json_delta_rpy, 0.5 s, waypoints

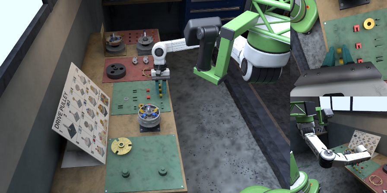R 767 45 48, -26 22 -94, 66 75 0, 26. Base. Camera 109 757 914, 54 -49 -68, -70 -72 -4

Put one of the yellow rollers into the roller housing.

{"arm": {"position": {"x": -0.3, "y": 0.1, "z": -16.7}, "grip": 0.08}}
